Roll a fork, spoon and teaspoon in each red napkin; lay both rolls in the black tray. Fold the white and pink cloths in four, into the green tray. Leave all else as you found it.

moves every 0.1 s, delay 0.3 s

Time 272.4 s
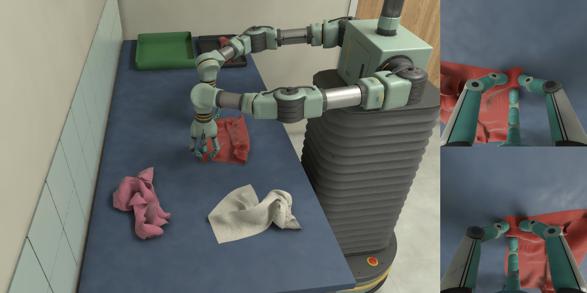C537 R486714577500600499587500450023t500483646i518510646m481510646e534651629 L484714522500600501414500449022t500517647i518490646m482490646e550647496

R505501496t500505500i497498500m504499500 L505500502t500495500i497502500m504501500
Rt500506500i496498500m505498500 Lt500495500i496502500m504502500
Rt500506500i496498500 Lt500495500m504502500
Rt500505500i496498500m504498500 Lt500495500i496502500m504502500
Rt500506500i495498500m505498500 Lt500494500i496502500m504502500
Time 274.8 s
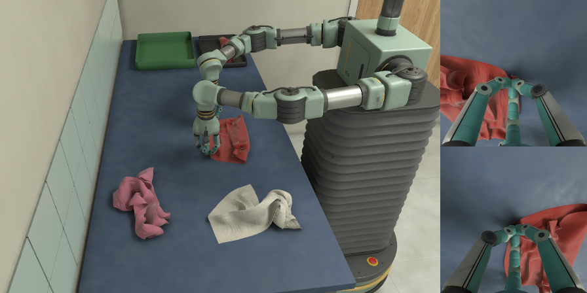C537 R488711575500600499587500450000t500498647i506506647m490508647e534649630 L486711524500600500414500449000t500503648i507493647m492494647e550644492

R502493500 L503494500
hold
hold
hold
L502498500500501500500
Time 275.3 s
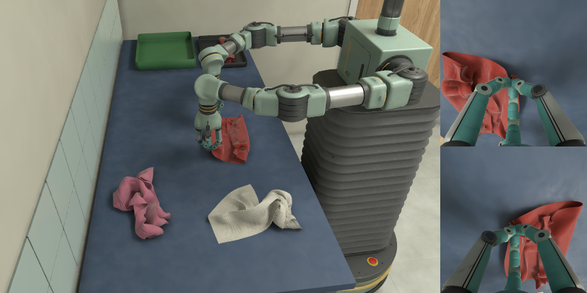C537 R489707575500600499587500450000t500498647i506506647m490508647e534647631 L487707524500600500414500449000t500503648i507493647m492494647e550642491

L503498500
R504496500 L505495500
R506493500 L507492499
R508490500 L509489499
R508489500 L510488499
R509489499 L511488499
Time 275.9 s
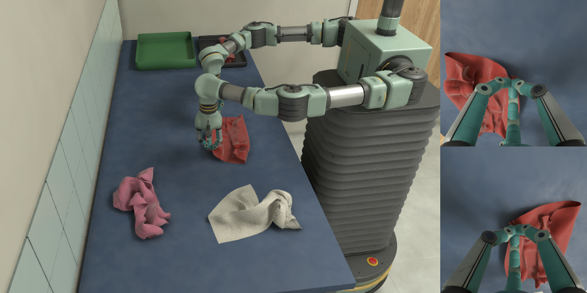C537 R490707575500600500587500450000t500498647i506506647m490508647e534647631 L488706524500600500414500449000t500503648i507493647m492494647e550642491

R510488499 L512487499
R511487499 L513486499
R512485499 L514484499
R513485500 L515483499
R515485500 L517483499
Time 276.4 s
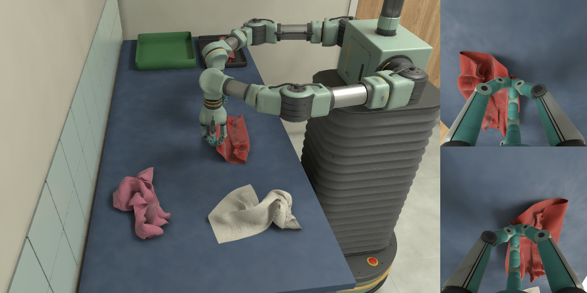C537 R493702575500600500587500450000t500498647i506506647m490508647e534644633 L492701524500600500414500449000t500503648i507493647m492494647e552639486

R518487500 L520485499
R520488499 L522486499
R522490500 L524488499
R523491500 L525489500e507500485
R523492500 L526491500
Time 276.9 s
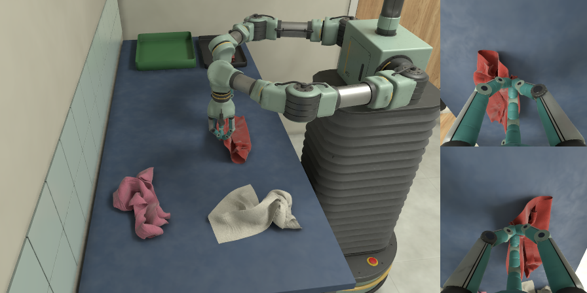C537 R501696575500600499587500450000t500498647i506506647m490508647e535641637 L500694523500600500414500449000t500503648i507493647m492494647e555634477

R522493500 L526492500
R522494501 L525494500500499499500
R521496501 L524495500
R520499500500499499500 L522499500
R519501500500498499500 L521501500500499500500
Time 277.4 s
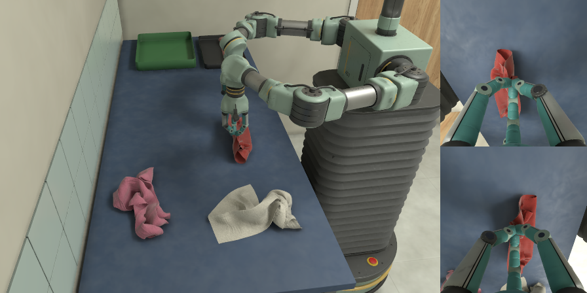C537 R509693575500600500587500450000t500498647i506506647m490508647e535640640 L510691523500600500414500449000t500503648i507493647m492494647e557633471

R517502500 L519503500
R516502500500499500500 L518502500500499500500
R515501501500499500500 L516502500
R514501501 L515502500500499500500
R512501501500499500500 L514502500500499500500
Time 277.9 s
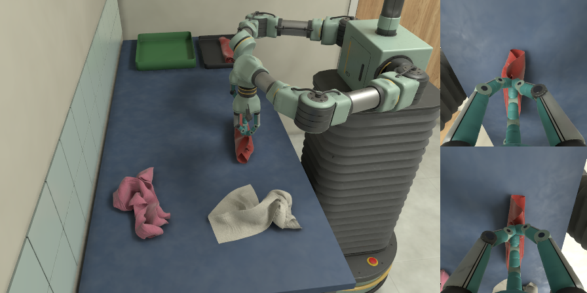C537 R518693575500600499588499452000t500498647i506506647m490508647e536641642 L520691523500600500415500448000t500503648i507493647m492494647e560634466

R511501500 L512502500
R507500500 L508501500500499499500
hold
hold
hold
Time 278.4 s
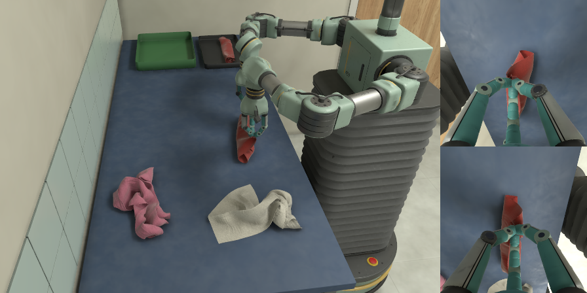C537 R523694575500600499588499453000t500498647i506506647m490508647e536642644 L525692523500600500416500446000t500503648i507493647m492494647e562636463

hold
R505501500501499500500 L505501501
R508504500 L509504501500499501500
R512507501500499500500 L512508501
R513509501500499500500 L514510500
R515510501500498500500 L516512501500499500500
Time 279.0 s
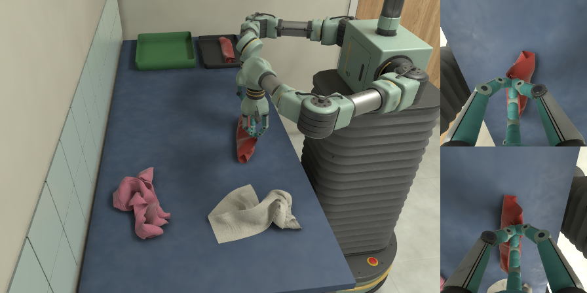C537 R524694575500600500588499453000t500498647i506506647m490508647e536642644 L526693523501600500416501446000t500503648i507493647m492494647e562636463

R517512501500498500500 L518513501500498500500
R517513502 L518515501
R517514502500499500500 L517516501
R514514501 L515516501500499500500
R512513501500499500500 L512515501
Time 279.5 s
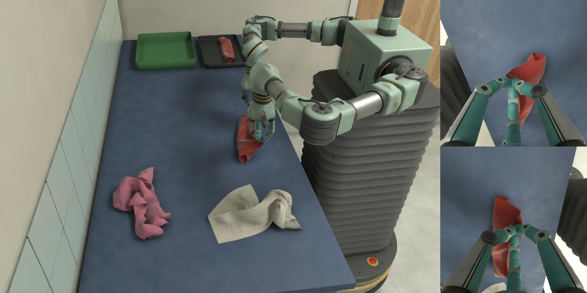C537 R529699575500600500589500455000t500498647i506506647m490508647e537646645 L532698524500600500417500444000t500503648i507493647m492494647e563640460

R510511501 L509513500
R507508501 L507510500
R505505500 L505505500
hold
hold
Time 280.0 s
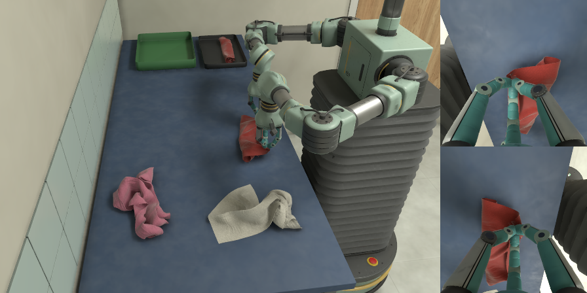C537 R535706576500600500590500457000t500498647i506506647m490508647e538651646 L538706524500600500418500443000t500503648i507493647m492494647e565646459

hold
hold
hold
hold
R502501501 L501502500
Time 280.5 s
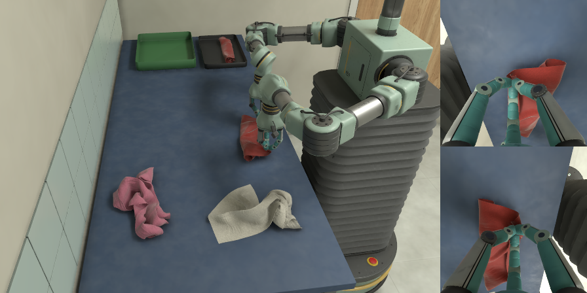C537 R536707576500600500590500457000t500498647i506506647m490508647e538652646 L539707524500600500418500443000t500503648i507493647m492494647e565647459

R504504501 L502505500
R505507501 L503508500
R506509500 L504509500
R506508500 L504509500
R505507500 L504507500
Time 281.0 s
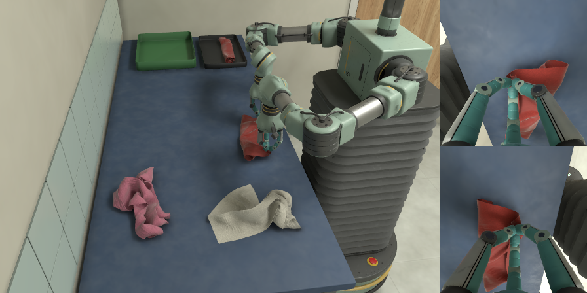C537 R537708576501600500590500457000t500498647i506506647m490508647e538653646 L539709524500600500418500443000t500503648i507493647m492494647e565648459

R503504501 L503504500
R502501501
hold
hold
hold
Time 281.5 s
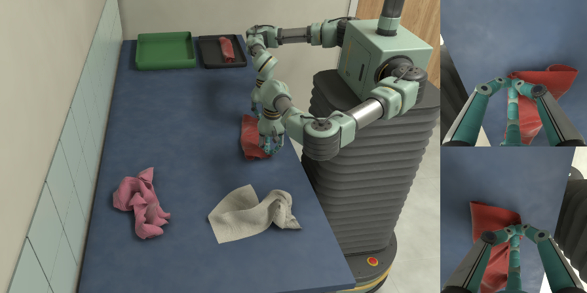C537 R539712576500600500590500457000t500498647i506506647m490508647e538656646 L541712524500600500418500443000t500503647i507493647m492494647e566650458

R502499501t500529477i467479465m536477465 L502499499t500469475i466523464m535521463
R502499502t500506492i487490486m516488486 Lt500492491i486511486m515510485
R502499502t500474501i515507499m489504498 L503499499t500521499i514495499m487494498
Rt500470501i526513501m478511500 Lt500533500i525489501m476487500
Rt500472501i527515503m475515502 Lt500534500i528485502m472483502
R502498500t500484500i517509502m484509502 L501498500t500517500i517491501m483490501
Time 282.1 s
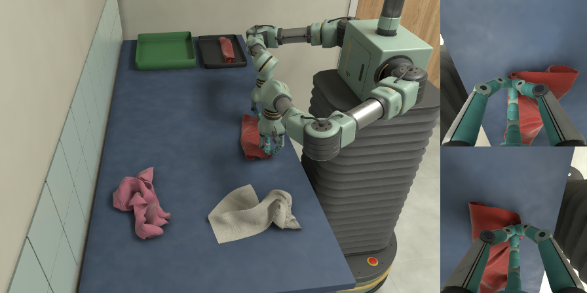C537 R539712576500600500590500457000t500496645i506504645m489507646e539656646 L541712524500600500418500443001t500506646i507494645m492495646e566650458

R503496502i506504500m495503500 L503496499t500504500i506497500m495497500
R504494504t500497500i501501500 L505494497
Lt500496499i493504499m506503499
R503497502 Lt500490497i485508496m514508496
Lt500500501i501499500m499500500
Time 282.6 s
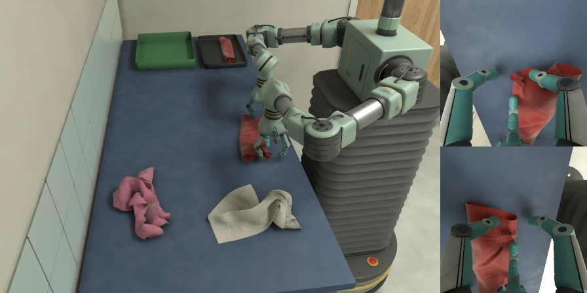C537 R539712577500600500590500457058t500463647i532518647m468519647e539656646 L541712523500600500418500443060t500538646i533481646m467481646e566650458

Lt500503501
hold
R501498500 L501498500i503498501m497498501
R501493501500503500500 L501494500500498500500
R501488502500505501500 L501490499500496500500
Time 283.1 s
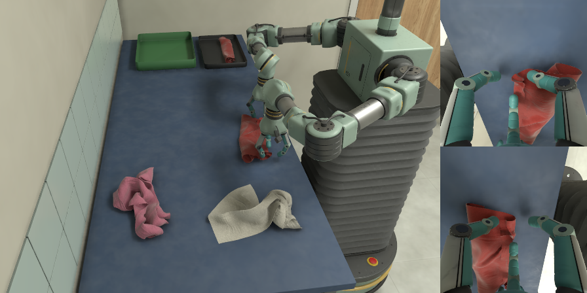C537 R540711577500600500590500457058t500463647i532519647m468519646e539655647 L542711523500600500418500443054t500536646i530483646m470483646e567650457

R501485502500507501500 L501487499500495500500
R501484502500507500500 L501486499500494500500
R500483502500508500500 L501485499500494500500
R500483502500508500500 L501485499500493500500
R499485502500509500500 L500485499500493500500
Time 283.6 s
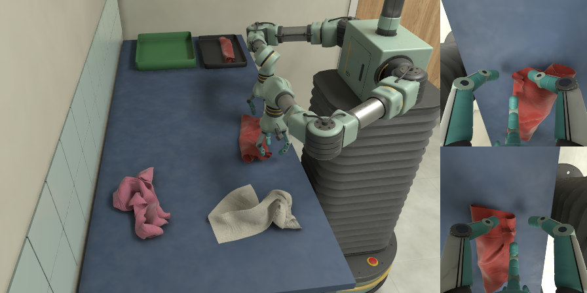C537 R540707578500600500587500451058t500463647i532519647m468519646e539653648 L542708522500600500420500439057t500537646i532481647m468482646e567648457

R499488502500510500500 L500485499500492500500
R497492502500511500500 L498488499500491500500
R496495501500512500500 L495491499500490500500
R494498501500513500500 L493495498500490500500
R494499501500513500500e501508500 L492497498500490500500
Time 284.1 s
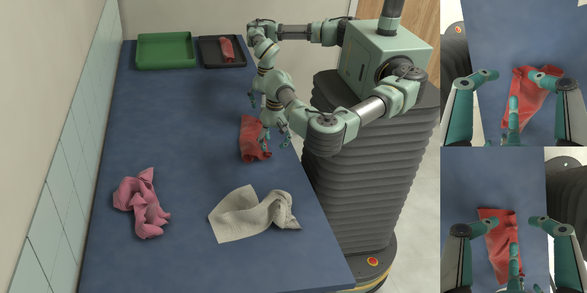C537 R539701579500600500579500439058t500463647i532519647m468519646e538650648 L542702522500600500428500430057t500537646i532481647m468482646e567645456

R494499501500514500500 L491499498500489500500
R494499501500514500500 L491499499500488500500
R493499501500515500500 L491499498500488500500
R493499501500515500500 L490499498500488500500
R493499501500515500500 L490499498500488500500
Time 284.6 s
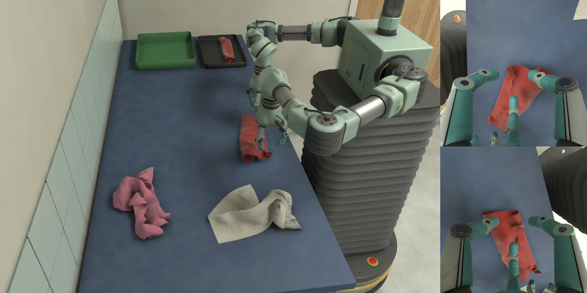C537 R536700579500600500565500424058t500463647i532519647m468519646e539652648 L538700521500600501441501419057t500537646i532481647m468482646e566645457

R493499501500515500500 L490499498500488500500
R493499501500516500500 L491499498500488500500
R493499501500515500500 L491499498500488500500
R494498501500515501500 L491499498500488501500
R494498501500514501500 L491499498500489501500
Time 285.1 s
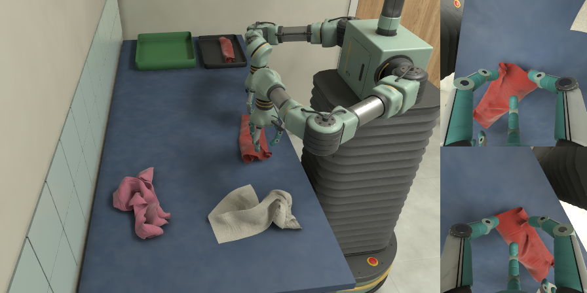C537 R532700580501600500544499410058t500463647i532519647m468519646e539654648 L533700520500600501458501409057t500537646i532481647m468482646e565646458

R494499501500513500500 L492498498500489500500
R494499501500512500500 L492498498500490500500
R495499501500511500500 L493499498500491500500
R496499501500511500500 L493499499500492500500
R497499501500510500500 L494499499500492500500
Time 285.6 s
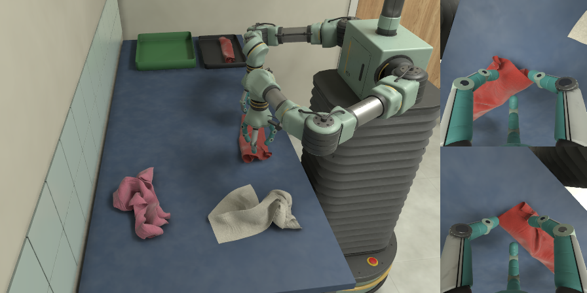C537 R529700580500600500523500403058t500463647i532519647m468519646e539655648 L528700519500600501475501403057t500537646i532481647m468482646e565646459

R497499501500509500500 L495498499500492500500
R497498501500508500500 L496498499500493500500
R497498501500508500500 L496498499500494500500
R497498501500507500500 L496499499500495501500
R497499500500506500500 L496499499500495501500
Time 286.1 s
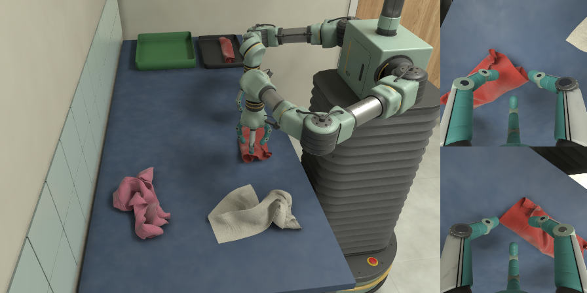C537 R527700580500600500507500400058t500463647i532519647m468519646e539656648 L525700518500600501488501401057t500537646i532481647m468482646e564647460

R499499500500504501500
R500499500 L499499500500498500500
hold
R501499500500500500500
hold
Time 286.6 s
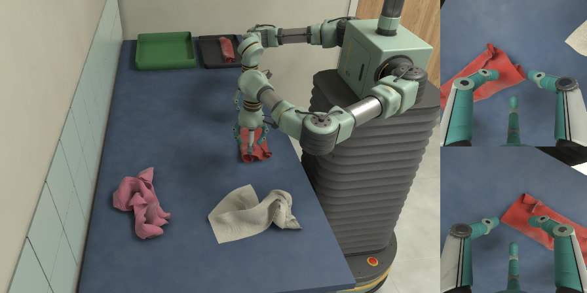C537 R525700581500600500497500400058t500463647i532519647m468519646e539656648 L523700518500600501496501400057t500537646i532481647m468482646e564647460

R501500500
R500504500 L500503500
R500509499 L498508501
R499515499 L496515501
R499519498 L495519502
R499521499 L496521501
R500521499 L498521501
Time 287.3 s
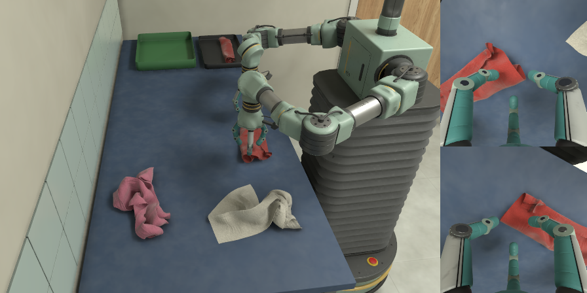C537 R525702580500600500497500400058t500463647i532519647m468519646e540657648 L522702518500600501496501400057t500537646i532481647m468482646e564648461

R501518500 L501519500
R502514500 L501515500
R502508500 L502509500
hold
hold
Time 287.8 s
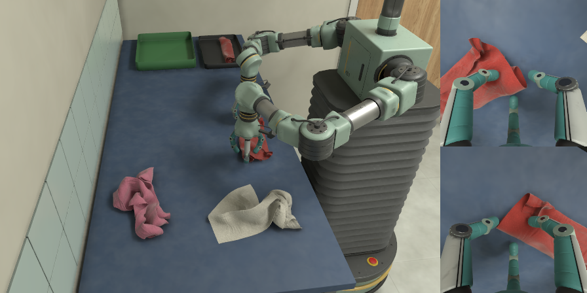C537 R524712580500600500497500400058t500463647i532519647m468519646e541664647 L520711518500600501496501400057t500537646i532481647m468482646e564654462

hold
Li501500500
Rt500504500i496498500m503498500 Lt500497500i497502500m503502500
Rt500505500i496497500m504498500 Lt500496500i496503500m504502500
Rt500505500i496497500m504498500 L501499501t500496500m504502500
Rt500505500i496497500m504498500 Lt500496500i497502500m504502500
Rt500505500i496498500m504498500 Lt500496500i497502500m504502500
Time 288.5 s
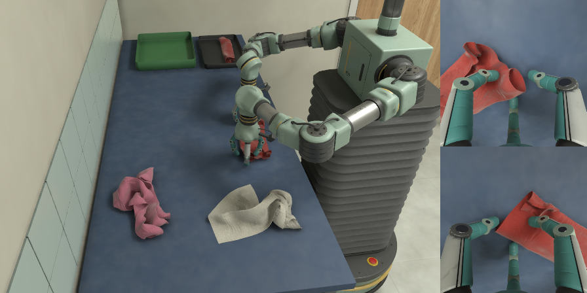C537 R524714580500600499497499400057t500464647i531518647m468518646e541665648 L521714518500600501496501400056t500536646i531482646m469482646e564656462

Rt500505500i496498500m504498500 Lt500496500i497502500m504502500
Rt500505500i496498500m504498500 Lt500496500i497502500m504502500
Rt500505500i496498500m504498500 Lt500496500i497502500m504502500
Rt500505500i496498500m504497500 Lt500496500i497502500m504502500
Rt500505500i496498500m504497500 Lt500496500i497502500m504502500
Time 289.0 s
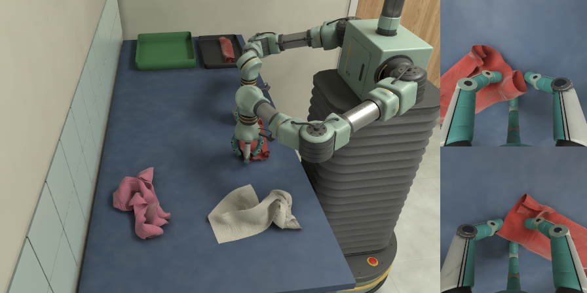C537 R524714580500600500497500400042t500472647i525515646m474515646e541665648 L521714519500600501496501400043t500529646i526485646m475485646e564656462

Rt500505500i496497500m504497500 Lt500496500i497502500m504502500
Rt500505500i496497500m504498500 Lt500496500i497502500m504503500
Rt500505500i496497500m504498500 Lt500496500i497502500m504503500
Rt500505500i496497500m504498500 Lt500496500i497502500m504503500
Rt500505500i496497500m504497500 Lt500496500i497502500m504502500
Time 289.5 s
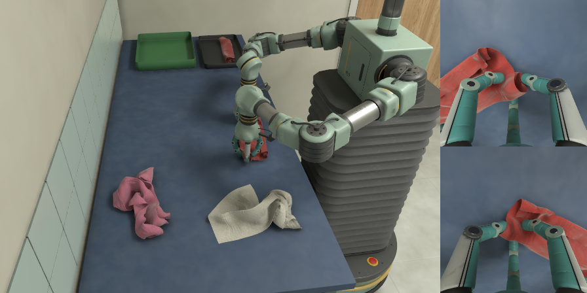C537 R524714580500600500497500400028t500480647i520512646m480511647e541665648 L521714519500600501496501400032t500523646i523487646m480488646e564656462

Rt500505500i496497500m504497500 Lt500496500i497502500m504502500
Rt500505500i496497500m505497500 Lt500496500i497502500m504502500
Rt500505500i496497500m505497500 Lt500496500i497503500m505502500
Rt500505500i495497500m505497500 Lt500496500i497503500m505503500
Rt500506499i495496499m506497499 Lt500496500i496503500m505503499
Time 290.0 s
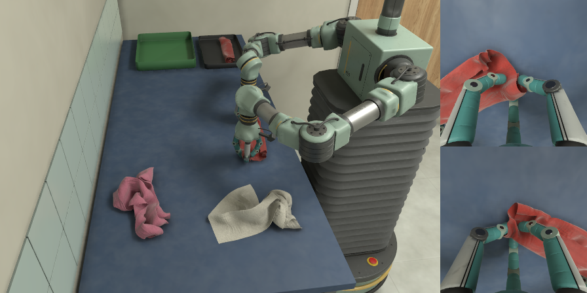C537 R524714580500600500497500400015t500488647i514509647m485508647e541665648 L521714519500600501496501400021t500517646i519488646m486492647e564656462

Rt500506499i494496499m506497499 Lt500496500i496503500m505503499
Rt500506499i494496499m506496499 Lt500496500i496503500m505503500
Rt500503499i498497498m503498498 Lt500495500i495504500m505503500
Rt500516491i481488487m520488487 Lt500495500m506504499
Rt500528480i467479471m534480470 L500501499t500494499i499501499m503503498
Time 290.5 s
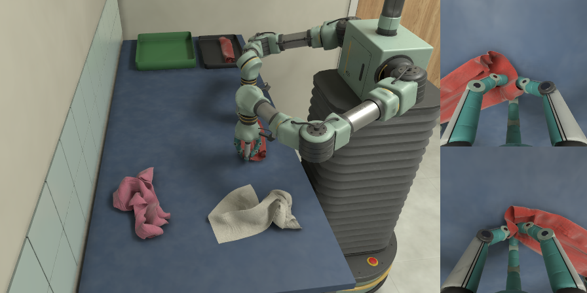C537 R524714580500600499497499400005t500493647i511507648m490506648e541665647 L521714519500600501496501400011t500511647i516490647m491495647e564656463

Rt500535471i459474457m542475456 Lt500495499
Lt500485491i481512488m520513486
Ri460475458 Lt500474482i466521475m534522470
Rt500534472 Lt500467472i459525461m542527453
Lt500468473i462522463m541527454
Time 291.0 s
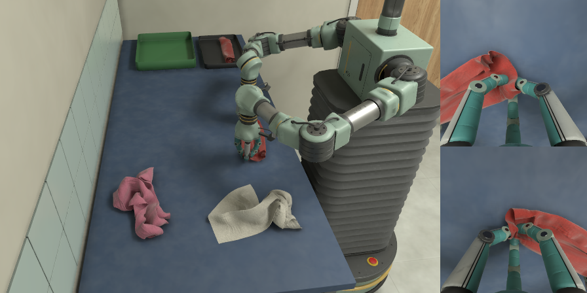C537 R524714580500600499497499400002t500495647i509507647m491507648e541665647 L520713519500600501496501400008t500507648i516490648m492494649e564656463

Rm540476457 L502500500i462522464
R501500500 Lm540527455
Lt500469474
L501500501
Lt500469475
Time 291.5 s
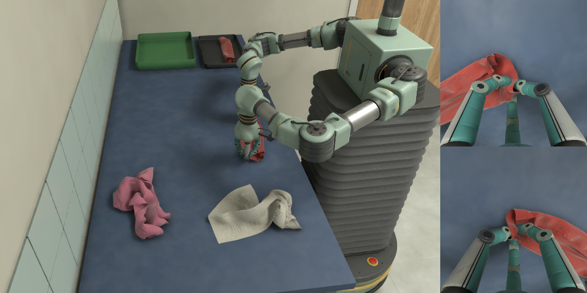C537 R524714580500600499497499400001t500496647i508507647m492506647e541665647 L520714519500600501496501400002t500505646i511493645m495493648e564656463

hold
hold
hold
L501500501
R501500499
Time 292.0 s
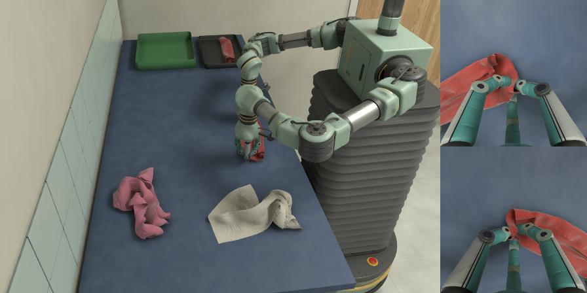C537 R524714580500600500497500400001t500496647i508507647m492506647e541665647 L521714519500600501496501400002t500505646i511493645m495493648e564656463

hold
hold
L502500501
hold
hold
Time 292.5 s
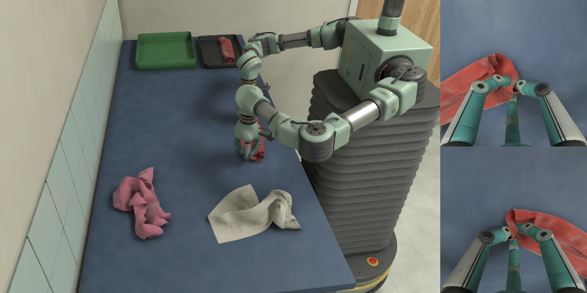C537 R524714580500600500497500400001t500496647i508507647m492506647e541665647 L521714519500600501496501400002t500505646i511493645m495493648e563656463

L501500501
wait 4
R501496500 L501496501
R500491500 L501491501
R499486500500499500500 L501486500500499500500
R498482500500498500500 L502482500t500473480i467519472m536525464
R497479500500497500500 L502479500500498500500t500478485i472516480m530522473
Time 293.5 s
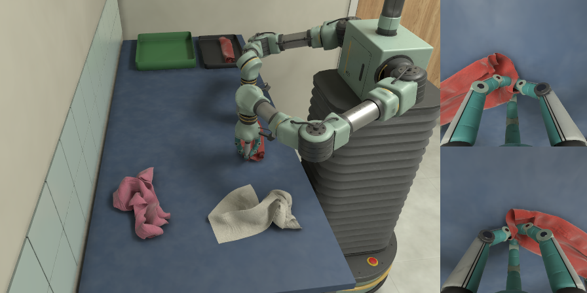C537 R524713580500600500497500400001t500496647i508507647m492506647e541665647 L521713519500600501496501400002t500505646i511493645m495493648e563656463

R495477500500497500500 L502476500500497500500t500483490i479512487m524518481
R491475501500495500500 L501474500500495500500i478513486m524518480
R488474501500494500500 L502474500500493500500t500479486i474515482m528520475
R486475501500493500500 L502475501500493500500t500476483i471517477m532522470
R487476501500493500500 L502476501500493500500t500473480i467518473m535524465
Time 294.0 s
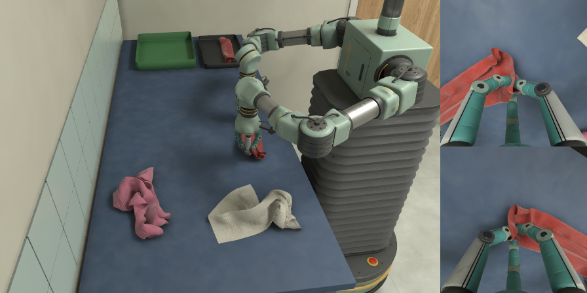C537 R522706580500600500500500400001t500496647i508507647m492506648e540659647 L521706519500600501499501400002t500506646i512494645m495493648e563651463

R488478501500493500500 L502478501500493500500t500470477i464520468m537525459
R490481500500494500500 L502480500500494500500t500468474i462522464m540527454
R491484500500495501500 L502483500500495500500
R493486500500496501500i461475459 L502486500500496500500
R496490500 L502491501
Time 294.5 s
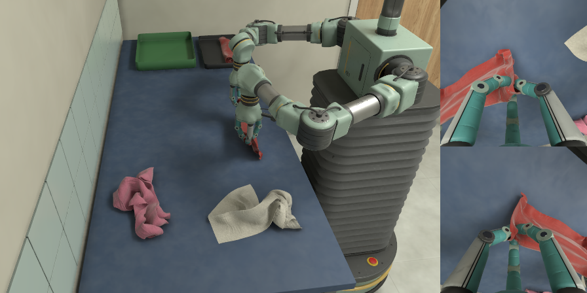C537 R516695580500600500510500401001t500496647i508507647m492506648e538650646 L521695520500600501510501400002t500506646i511494645m495493648e562645463

hold
R501498500500499500500
hold
hold
hold
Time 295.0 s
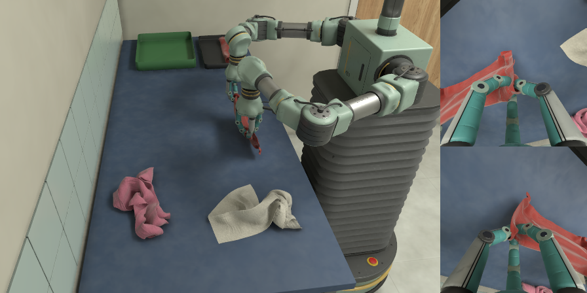C537 R513690580500600500516500401001t500496647i508507647m492506648e537645645 L521690520500600501515501401002t500505646i511494645m495493648e562642463

hold
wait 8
R500490501 L500490499
R499482500 L499482499
R498475500 L498475499
R498476500 L499476500
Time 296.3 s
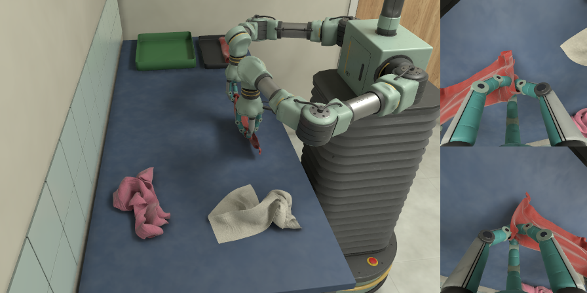C537 R513690580500600500517500401001t500496647i508507647m492506648e537645645 L521690520500600501515501401002t500505646i511494645m495493648e562641463

R499483500 L499483500
hold
hold
hold
hold
